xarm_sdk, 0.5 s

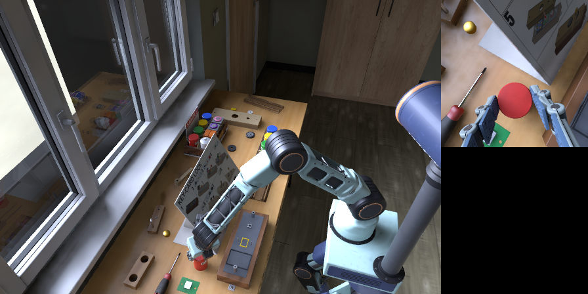R 533 172 89, 25 -26 -93, -71 -70 0, 54. Base. Camera 209 788 1214, 26 -71 -66, -95 -31 -3
arm.set_servo_cartesian([532.8, 172.2, 89.5, 179.9, -21.3, -45.3])
arm.set_gripper_position(330)
base.move(0.0, 0.0, 0.0)

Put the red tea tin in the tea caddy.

arm.set_servo_cartesian([532.6, 171.9, 110.5, 179.9, -21.3, -45.3])
arm.set_gripper_position(272)
base.move(0.0, -0.1, 0.0)
